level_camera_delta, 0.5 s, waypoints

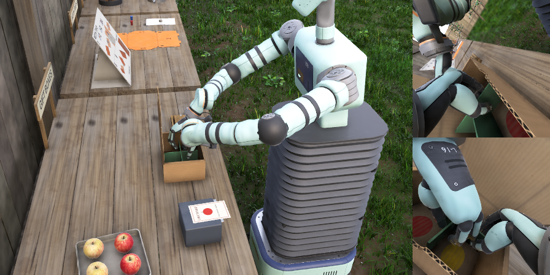R -92 962 1361, 1 98 -19, -98 -3 -20, 15, tips 13 26 104, 18 53 105, 3 54 105. L -59 965 1315, -15 99 7, 9 8 -99, 16, tips 12 -24 104, 18 -53 105, 3 -54 105. Base. Camera 1008, 0 56 83, 100 -1 0

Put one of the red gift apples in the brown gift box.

R503443509500499500516t500489500i500510501m500510500 L501446494500499500517t500510500i500489500m501489500 B500500500
